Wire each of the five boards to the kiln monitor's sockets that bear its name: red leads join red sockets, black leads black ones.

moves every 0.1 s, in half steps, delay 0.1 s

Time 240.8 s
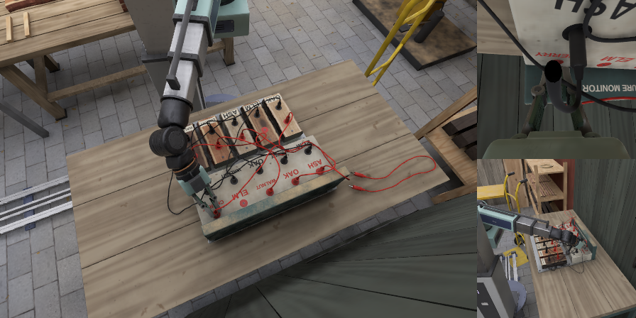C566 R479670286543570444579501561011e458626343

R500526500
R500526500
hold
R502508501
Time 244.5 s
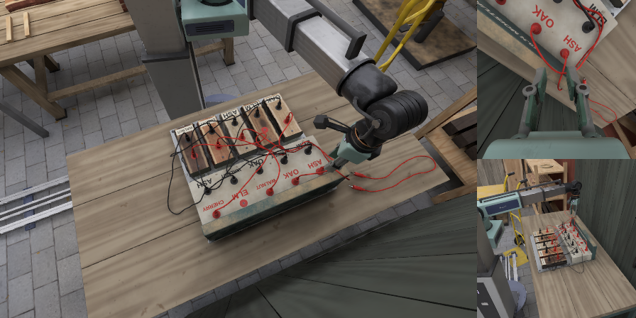C566 R561646313486599506541500591029e553591331

R634554525511478527500
R632560524510478526500
R629564522509476528500
R627568520507474529500
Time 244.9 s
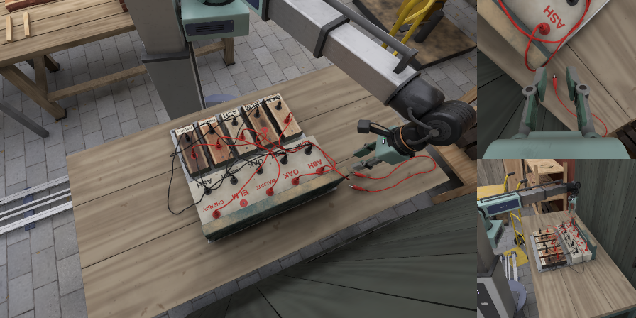C566 R580653317472596509531500595029e581600332

R626572519508472532500
R621576518508470532500
R614576515506468533500
R604576514505466535500
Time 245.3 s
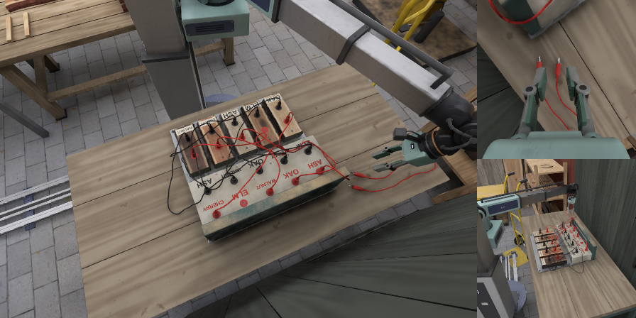C566 R600665320455589507516500599029e609613334

R586570511502466535500
R571562508500466536500
R547546505499470530500
R529530503498476524500
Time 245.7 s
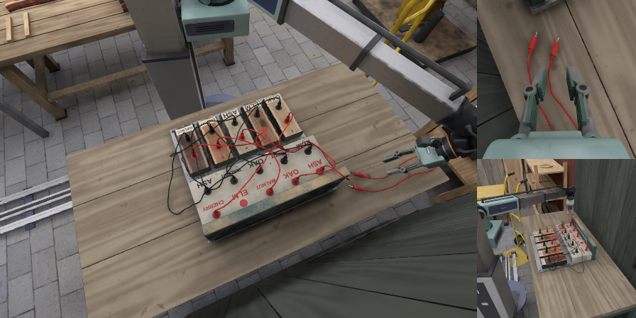C566 R615676322437578498497500600029e632629339

R512518502499484514500
hold
hold
R500500500
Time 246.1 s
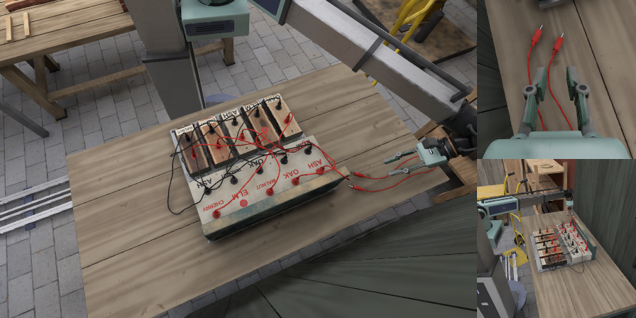C566 R619680323430571490486500599029e639636343

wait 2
R474506497
R449512493500502500500
R428520491
R424528490500502500500
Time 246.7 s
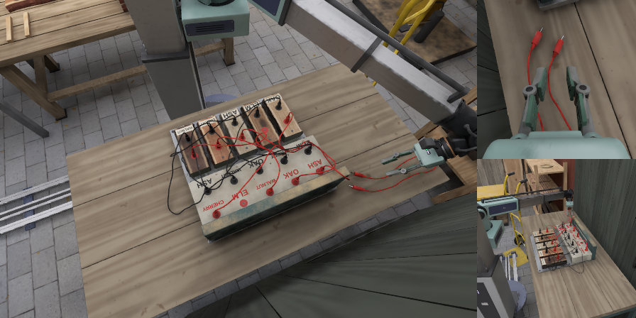C566 R616681322430571490486500599029e636637343

R428540491500502500500
R438548491
R455544495
R474536497
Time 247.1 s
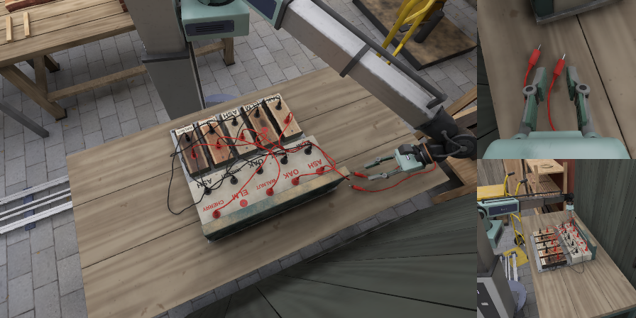C566 R604687320430571491487500599029e625642342

R488522498
hold
hold
hold
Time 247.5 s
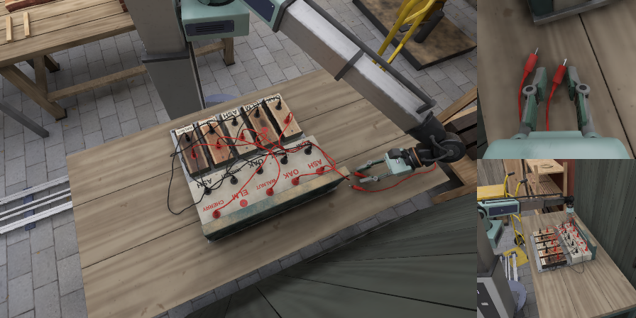C566 R601691320430571491487500599029e622646341

R500500500500500500470
hold
hold
hold
hold
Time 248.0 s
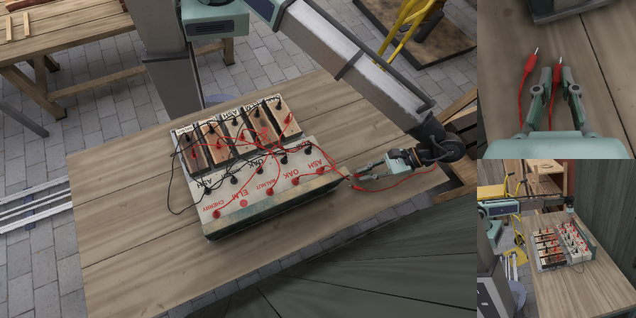C566 R601691320430571491487500599012e622646341

hold
R499498502
R496478502501498493500
R491454505503494484500
R477422512505490471500
